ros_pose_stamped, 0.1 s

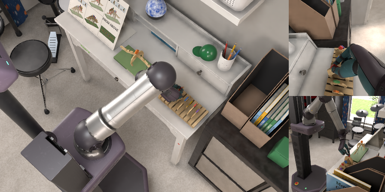R 549 -82 153, 71 -3 -71, -20 -97 -15, 0, tips 15 36 125, 17 53 126, 6 44 74, -10 40 66, -21 39 60. Base. Camera -90 -402 1509, 33 29 -90, 64 -77 -1
pose: {position: {x: 0.5495, y: -0.0820, z: 0.1534}, orientation: {x: -0.916, y: 0.123, z: -0.381, w: 0.032}}
gripper: {position: 0.0000}
thumb: {thumb_x: 0.0147, thumb_y: 0.0363, thumb_z: 0.1252}
index: {index_x: 0.0166, index_y: 0.0533, index_z: 0.1261}
middle: {middle_x: 0.0065, middle_y: 0.0436, middle_z: 0.0744}
ring: {ring_x: -0.0100, ring_y: 0.0399, ring_z: 0.0663}
little: {little_x: -0.0210, little_y: 0.0394, little_z: 0.0595}
base: {forward: 0.0000, left: 0.0000, turn_left: 0.000}

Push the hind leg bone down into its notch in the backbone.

pose: {position: {x: 0.5496, y: -0.0820, z: 0.1540}, orientation: {x: -0.916, y: 0.123, z: -0.381, w: 0.032}}
thumb: {thumb_x: 0.0162, thumb_y: 0.0469, thumb_z: 0.1206}
index: {index_x: 0.0181, index_y: 0.0438, index_z: 0.1216}
middle: {middle_x: 0.0065, middle_y: 0.0436, middle_z: 0.0714}
ring: {ring_x: -0.0100, ring_y: 0.0399, ring_z: 0.0633}
little: {little_x: -0.0210, little_y: 0.0394, little_z: 0.0575}
base: {forward: 0.0002, left: 0.0000, turn_left: 0.000}
